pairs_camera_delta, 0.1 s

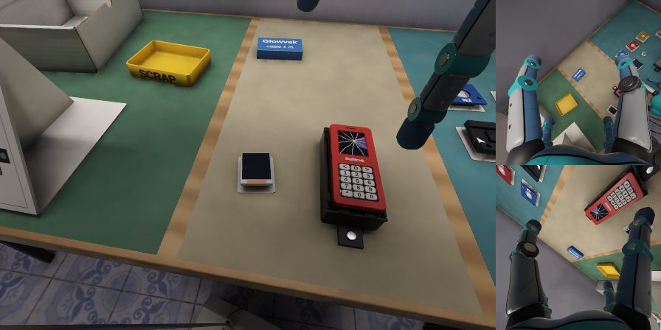R 114 -108 160, 9 6 99, -99 -14 10, 126, tips 0 -73 123, 92 0 112, 0 72 123, -92 0 112. L -22 -354 54, 41 8 91, 91 1 -41, 126, tips 0 73 123, 73 0 123, 0 -73 123, -73 0 123. Base. Head 24 52. Camera 237, 0 -62 -79

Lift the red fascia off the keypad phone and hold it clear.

R: position x=+0 y=+4 z=+3 rotation rx=-0.8 ry=+0.0 rz=+0.0 thumb thumb_x=+0 thumb_y=+6 thumb_z=+0 index index_x=+5 index_y=+0 index_z=-4 middle middle_x=+0 middle_y=-6 middle_z=+0 ring ring_x=-5 ring_y=+0 ring_z=-4 | L: position x=+0 y=+0 z=+0 | base forward=+0 left=+0 turn_left=+0.0 | head pan=-0.1 tilt=-0.1
